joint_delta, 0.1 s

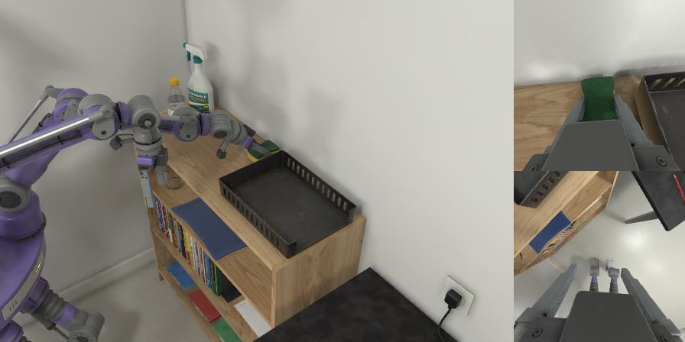R joints -31 19 69 -5 82 31, 436 85 459, 0 0 -100, 0 -100 0, 80. L joints 21 35 99 -22 42 37, 656 517 305, 50 50 -71, 71 -71 0, 48. Torso joints 254. Camera 863 -899 1351, -13 77 -62, 99 16 -1

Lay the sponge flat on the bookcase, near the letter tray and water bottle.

L503436527503499496498
